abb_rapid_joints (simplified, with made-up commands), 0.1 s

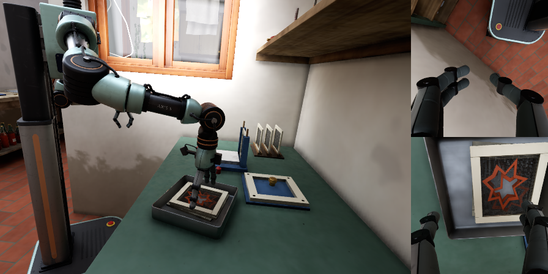R joints -5 64 75 68 -79 -57, 378 -619 92, 0 4 -100, 74 67 3, 126, tips 0 -74 146, 12 74 147, -12 74 146. L joints -28 8 137 6 -107 12, 262 257 89, 2 2 -100, -99 -11 -2, 32, tips 0 25 145, 12 -24 147, -12 -24 147. Torso joints 756. Base. Camera 96 -1131 437, 46 84 -28, 89 -46 7
T_ROB_R: MoveAbsJ [-5.2,64.0,74.6,68.4,-78.9,-56.9], v10, fine, tool0;
T_ROB_R: g_MoveTo 126.1;
T_ROB_R: Set_thumb [0.0,-74.0,145.8];
T_ROB_R: Set_index [11.5,73.6,146.6];
T_ROB_R: Set_middle [-11.5,74.1,146.4];
T_ROB_L: MoveAbsJ [-27.7,8.1,136.6,6.2,-107.4,11.9], v10, fine, tool0;
T_ROB_L: g_MoveTo 31.9;
T_ROB_L: Set_thumb [0.0,25.2,145.3];
T_ROB_L: Set_index [11.5,-23.5,146.5];
T_ROB_L: Set_middle [-11.5,-24.1,146.7];
Set_torso [756.2];
Set_base [0.0,0.0,0.0];

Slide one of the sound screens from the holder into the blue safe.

T_ROB_R: MoveAbsJ [-4.8,63.8,74.4,68.1,-79.2,-56.3], v20, fine, tool0;
T_ROB_R: g_MoveTo 120.0;
T_ROB_R: Set_thumb [0.0,-66.4,145.8];
T_ROB_R: Set_index [11.5,65.5,146.7];
T_ROB_R: Set_middle [-11.5,65.0,146.4];
T_ROB_L: g_MoveTo 32.3;
T_ROB_L: Set_thumb [0.0,25.1,145.2];
T_ROB_L: Set_index [11.5,-23.1,146.8];
T_ROB_L: Set_middle [-11.5,-23.8,146.7];
Set_base [0.1,-0.1,0.0];
